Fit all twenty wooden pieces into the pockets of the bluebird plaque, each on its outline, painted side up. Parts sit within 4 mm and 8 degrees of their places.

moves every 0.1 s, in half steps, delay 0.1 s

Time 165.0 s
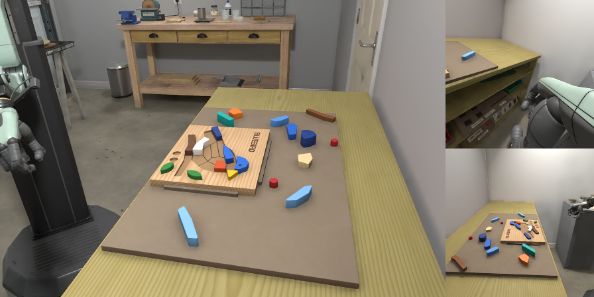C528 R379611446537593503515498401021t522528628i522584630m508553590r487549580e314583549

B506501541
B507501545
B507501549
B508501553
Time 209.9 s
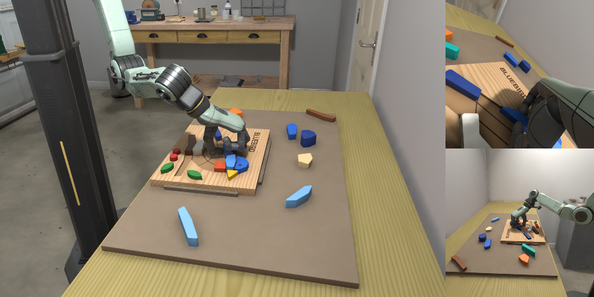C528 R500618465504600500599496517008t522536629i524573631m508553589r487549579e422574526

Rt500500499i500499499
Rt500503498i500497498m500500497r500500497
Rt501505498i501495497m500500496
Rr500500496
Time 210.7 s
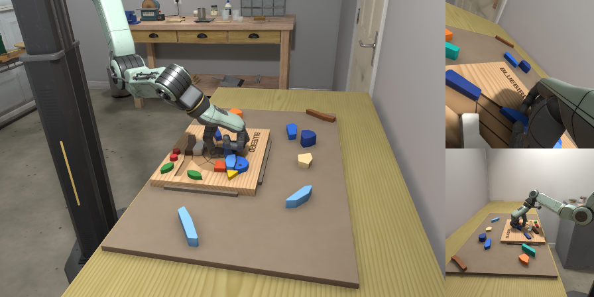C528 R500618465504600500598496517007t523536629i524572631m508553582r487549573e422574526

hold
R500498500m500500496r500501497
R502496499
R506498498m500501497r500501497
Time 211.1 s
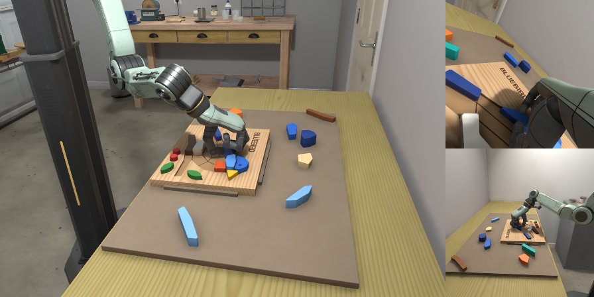C528 R500618465504600500599496517007t522536629i524572631m508553578r487550570e422574526

R508500498500502500500
R507500496
R505498496500502500500i501494497r500501499
R504498499
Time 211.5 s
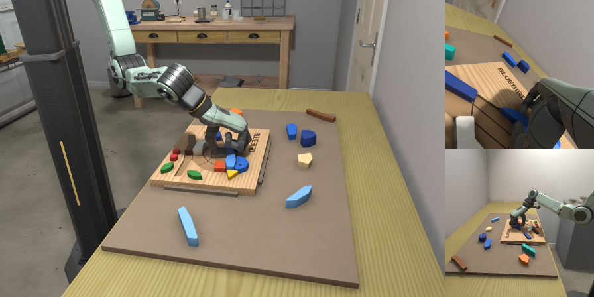C528 R501618464504600501599496516007t522536629i524572631m508554576r487551568e423573525

R502500499
R502500499
hold
hold
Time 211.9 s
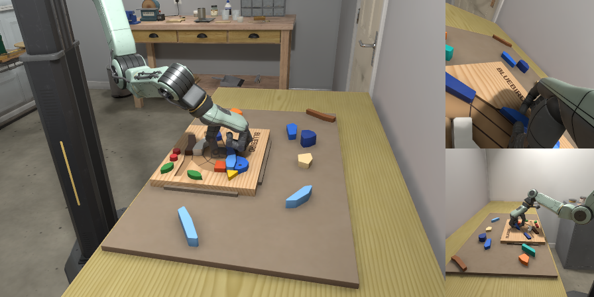C528 R502617464504600501599496515008t522536629i524572631m508554576r487552568e423573525

R500502500t501504498i501496498
R500504500t500501499i500498499
R500504500t500499500i500501500
hold
Rt500498500i500501500
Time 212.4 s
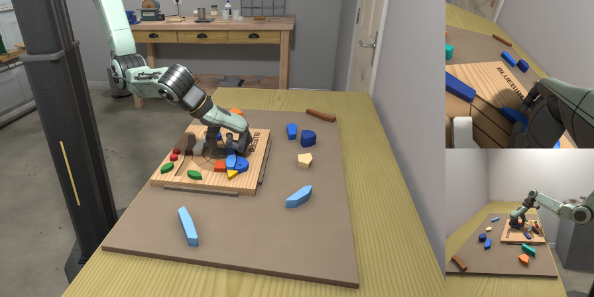C528 R502618464504600501599496515009t523536629i524573631m508554576r487552568e423573525

Ri500501500
hold
R500496500t500496500i500504500
R500490500t500494501i499508500m500499506r500498505
R501480502t500496500m500500507r500499506
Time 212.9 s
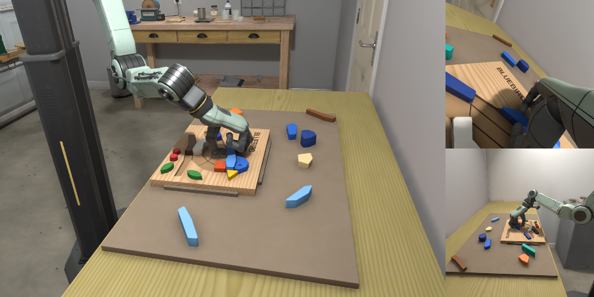C528 R502617464504600501599496515015t523531629i524578631m508554577r487551568e424573525

R503472503t500499500m500500507r500499506
R512474511497498499500t500502500m499500507r500499507
R524480522497496499500m499499506
R541488537496494499500t500501500m500499505r500499505
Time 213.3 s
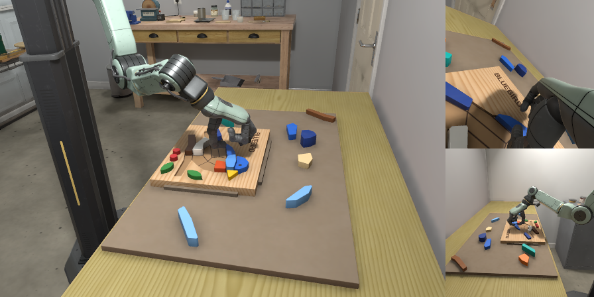C528 R505612467504600499598496517018t522531629i523582631m508553587r487549577e425573526

R556494549494490500500
R565500559493488498500m500500501
R571500563493488498500
R573500565493488498500
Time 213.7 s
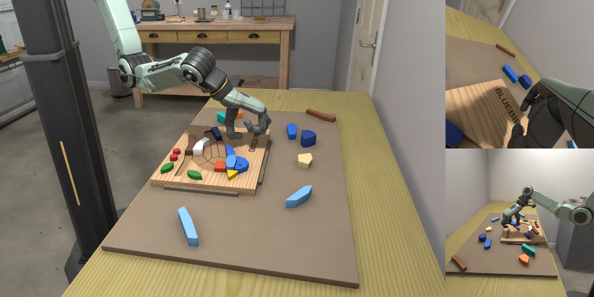C528 R519611479505600494597497525017t522531629i523582631m508552589r487549580e429573530

R573500563492488496500
R571500563492488496500
R571500565492488496500
R573500565492488496500
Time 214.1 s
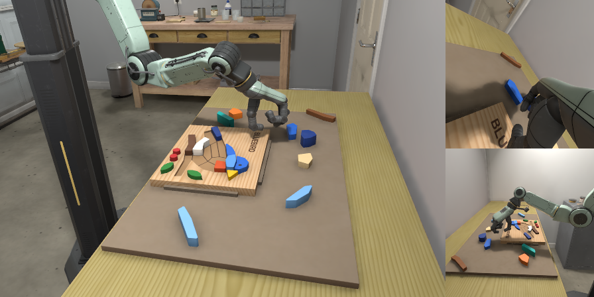C528 R535611493507599489594497534017t522531629i523582631m508552589r487549580e436572534

R573498565494486496500
R571498563494486496500
R571500563492488494500
R571500563492488494500
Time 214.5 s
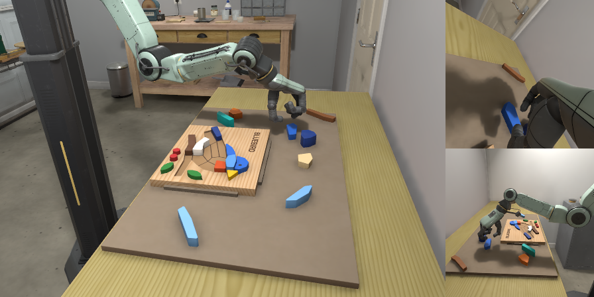C528 R551611507511598484590497544017t522531629i523582631m508552589r487549580e444569538

R571500565494488496500
R571500563494488496500
R572500561494488494500
R568498560494488494500
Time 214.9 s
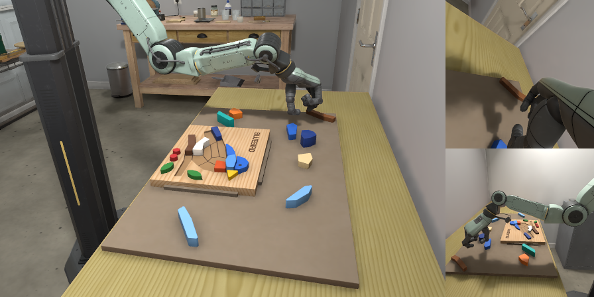C528 R567611521516597481585497552017t522531629i523582631m508552589r487549580e455564541

R562498556494488494500
R553502546494490496500
R541506537497492497500
R529512524499496496500
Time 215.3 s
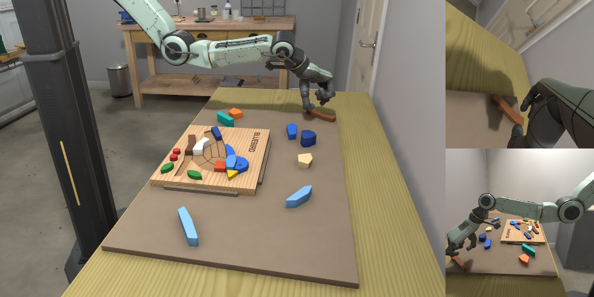C528 R580612532520596478581497559017t522531629i523582631m508552589r487549580e463559545

R518518515499498496500
R509518510
R504518505499498498500
R503512501
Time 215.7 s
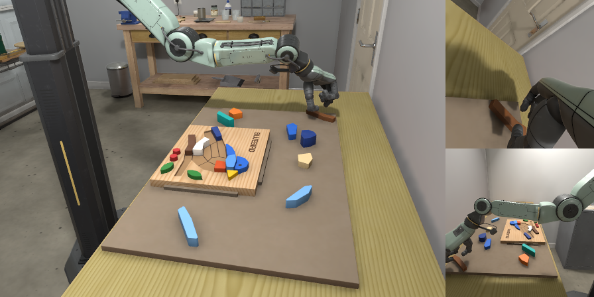C528 R582616535522595477580496560017t522531629i523582631m508552589r487549580e465557545

hold
hold
hold
R498508501
R500516500
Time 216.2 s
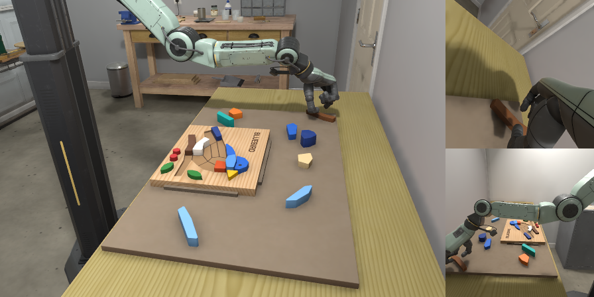C528 R583617535522595477580496560017t522531629i523582631m508552589r487549580e465557545

R500522500
R500520500
R500516500
R500510500
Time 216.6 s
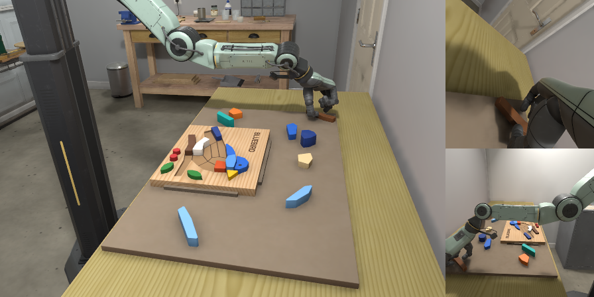C528 R583621535522595478580496560017t522531629i523582631m508552589r487549580e466557545

hold
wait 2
Rt500503500i500496500
Rt500505500i501495500
Ri501495500
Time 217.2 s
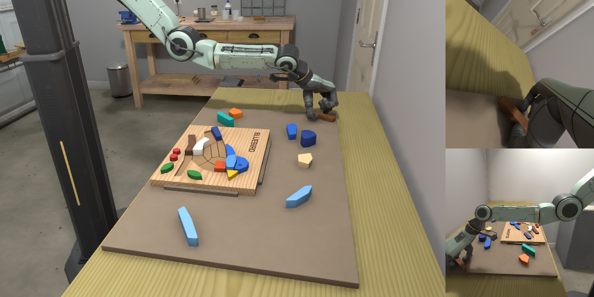C528 R583622535522595478580496560015t522532629i523580631m508552589r487549580e466557545

Ri501495500
Ri500495500
Rt500501500i500495500
Rt500502500i501495500
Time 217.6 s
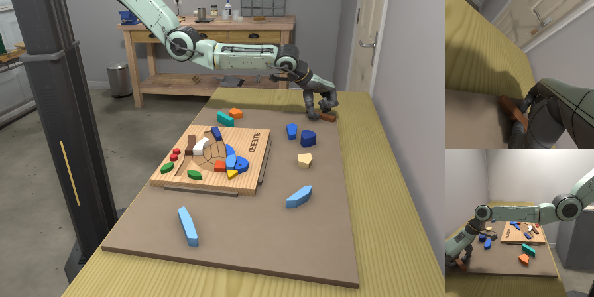C528 R583622535522595478580496560008t522536629i524574631m508552589r487549580e466557545

Rt500499500i500499500
Rt500501499i500498499r500500499
Rt500503497i500496497m500500496r500500497
Rt501506497i501495497r500500496
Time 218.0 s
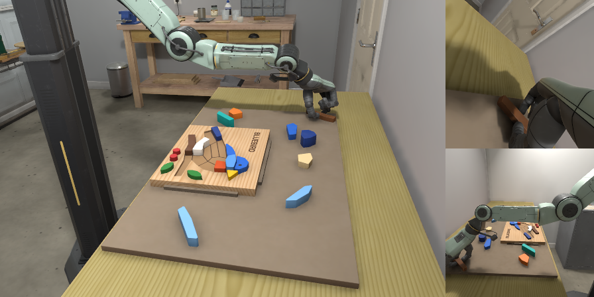C528 R583622535522595478580496560007t522536629i524572631m508552589r487549579e466557545

Rm500500496
Rt501505499i501494498m500500496r500500497
Rm500500496r500500497
Rm500500496r500500497
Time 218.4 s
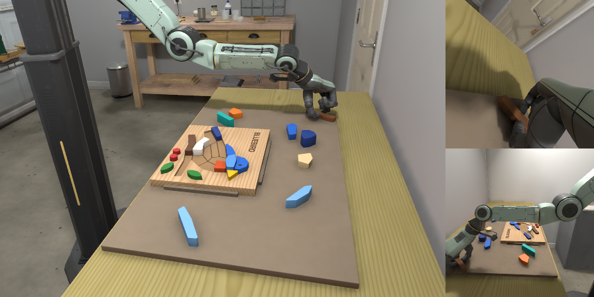C528 R583622535522595478580496560006t523537628i524572630m508553584r487549575e466557545

Rm500500496r500501497
Rm500500496r500501497
R500494500
R500486500m500501497r500501497
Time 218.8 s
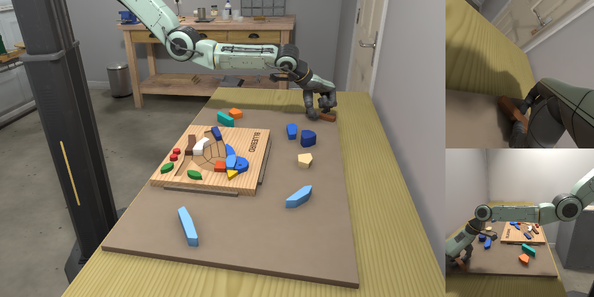C528 R583622535522595478580496560006t523537629i524571631m508553579r487550571e466557545

R497476499
R494462496501498502500
R484458488501494502500r500501498
R470464478500490500500
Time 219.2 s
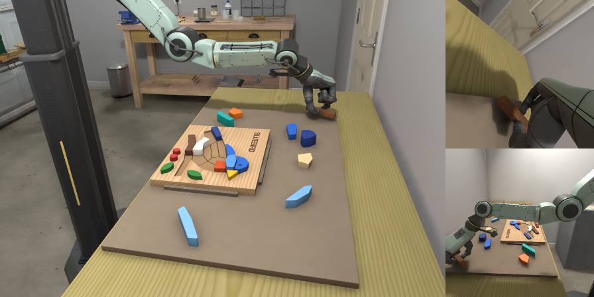C528 R582615534522595478579496561006t523537629i524571631m508554576r487551569e464558545

R454476467500486500500
R439488455500482500500
R426498448501480502500t500507497i501494497
R418502442501476502500
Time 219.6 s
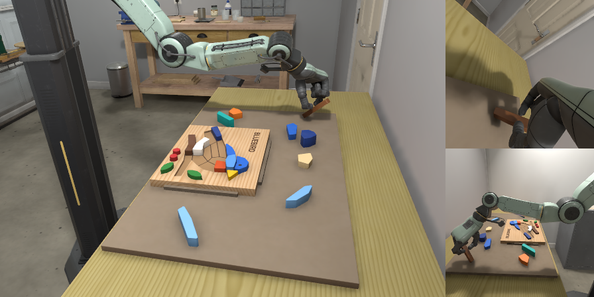C528 R570611526525595480571496570006t523537629i524571631m508554576r487552567e456563540

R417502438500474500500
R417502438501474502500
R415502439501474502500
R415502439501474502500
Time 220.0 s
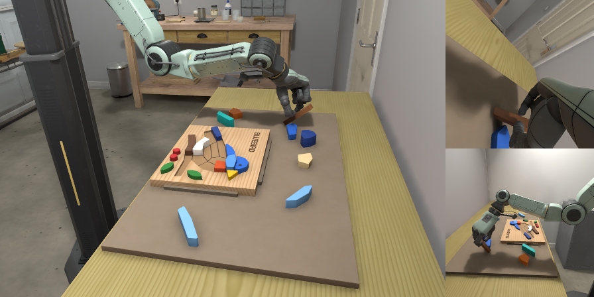C528 R552611513528595485557496582006t522537629i524571631m508554576r487552567e447567534

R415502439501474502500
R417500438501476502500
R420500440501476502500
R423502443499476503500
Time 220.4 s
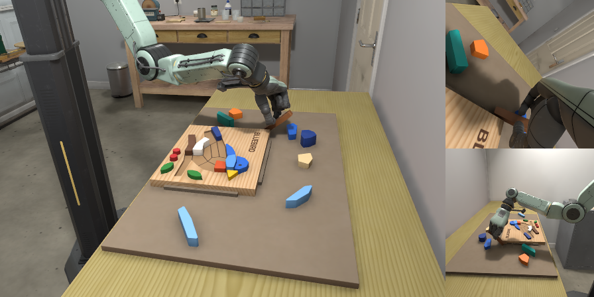C528 R534611500531595491540496592002t523540628i525569629m508554576r487552567e441567527

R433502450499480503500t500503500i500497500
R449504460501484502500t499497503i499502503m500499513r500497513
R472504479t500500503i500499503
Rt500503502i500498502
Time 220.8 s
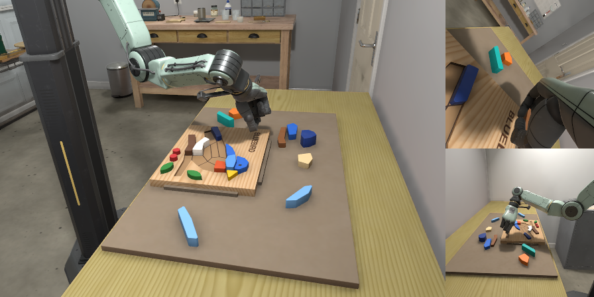C528 R521611490532595496527495596000t522543628i525566630m508552582r487549573e439566522

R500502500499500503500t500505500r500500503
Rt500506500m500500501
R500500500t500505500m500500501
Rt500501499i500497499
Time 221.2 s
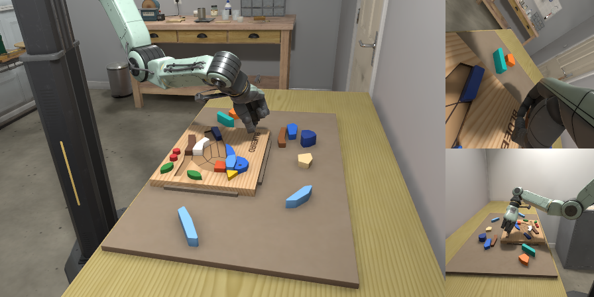C528 R520612490531595495527496596000t522547629i525564631m508552589r487548580e439566522

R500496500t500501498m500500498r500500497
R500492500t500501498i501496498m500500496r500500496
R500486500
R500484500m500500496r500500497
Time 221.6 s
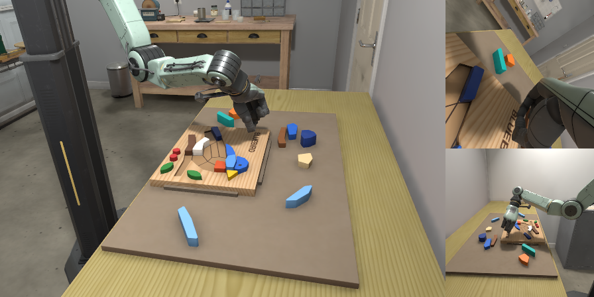C528 R520611490531595495527496596000t522547628i525562631m508552587r487549577e439566522

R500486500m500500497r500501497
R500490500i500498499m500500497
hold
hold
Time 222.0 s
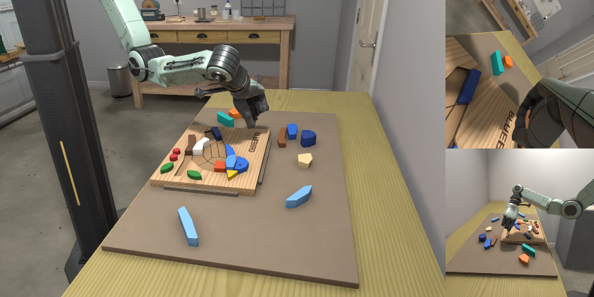C528 R520608490531595495527496596000t522547628i525562631m508552583r487549573e439566522

hold
Rt500500502i499502503
Rt501487513i497518515m500500501
Rt499467520i494542520m500500503r500499502
Rt495449517i494553514m500501504r500499505
Rt496457508i498544503m500500506r500499506
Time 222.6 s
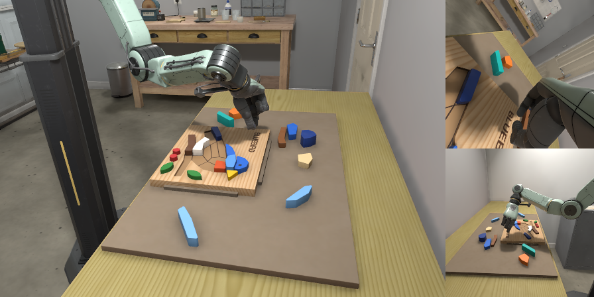C528 R520608490531595495527496596026t522526645i520591650m508552584r487549574e439566522

Rt500472500
Rt501487498i501508498
hold
Ri500503499
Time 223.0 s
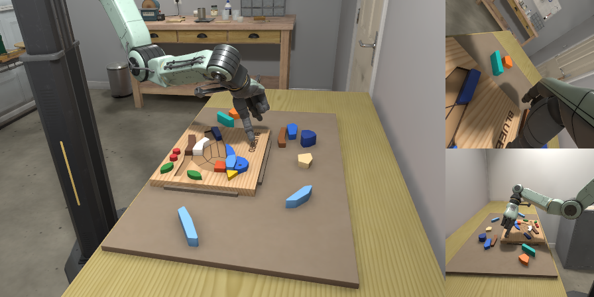C528 R520608490531595495527496596080t520489648i519623649m508552589r487548579e439566522

R501498502500502500500t500504501i500496501
R503492501500506500500t500508501i500491501
R507490502501512502500t500511501i500490501
R509490503501520504500t500511500i500491500
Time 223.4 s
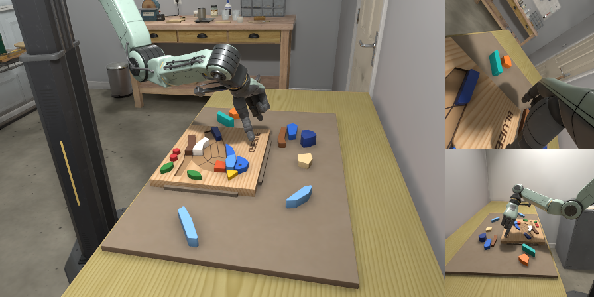C528 R521607490531595494530496595072t520493649i520617650m508552589r487548579e439566522

R511492503502526506500t500511500i500491500
R516496503504532505500t500511500i500490500
R518498503504536505500t500511500i500489500
R516498503504538505500t500511500i500489500
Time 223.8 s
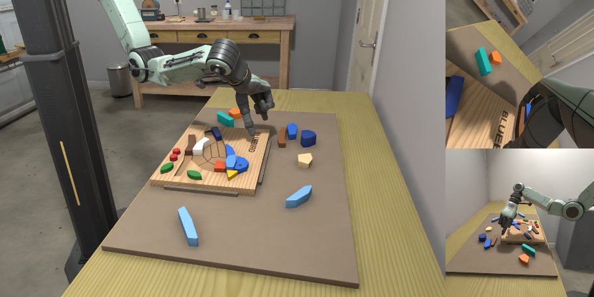C528 R524606491525596490550496586053t520507649i520605650m508552589r487548579e438568525

R516498503504538505500t500510500i500489500
R518500503504536505500t500509500i500489500
R518500503503536503500t500509500i500489500
R516500503505536503500t499509500i500489500
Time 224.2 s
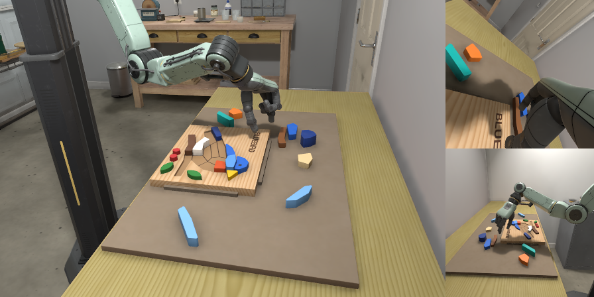C528 R527605491517598487573496568034t520519649i520592650m508552589r487548579e436570529

R516500503505536503500t500510500i501490500
R518498503505536503500t500510500i500495500
R517500501505536503500t500503500i500496500
R517500501507536502500t500504500i500498500
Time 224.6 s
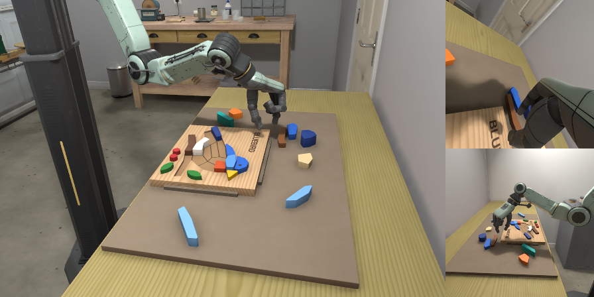C528 R531605491510599488589496545017t519530649i520582650m508552589r487548579e435572533

R518500503507536502500t500504499i501494499
R517500501505536503500t500501500i500499500
R517500501504536501500t500501500
R515498501506536500500
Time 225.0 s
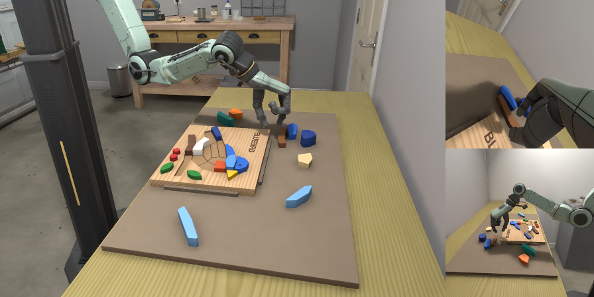C528 R534605492505599491598497518013t520533649i521578650m508552589r487548579e436573536

R515498501506536500500
R515500501506538500500
R515502501506536498500
R515500501506532498500
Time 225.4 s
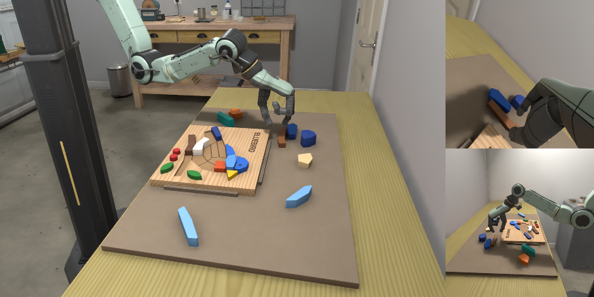C528 R538605492503600495599496489014t520533649i520579650m508552589r487548579e436573538

R513500502506528498500
R511502501504524499500
R506506500502518499500
R504508501502512499500
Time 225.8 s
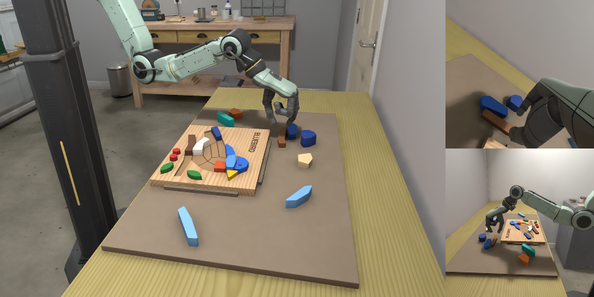C528 R541606492503600498595496469014t520533649i520579650m508552589r487548579e437573540

R503512501502508499500
R501512502
R500508500
hold
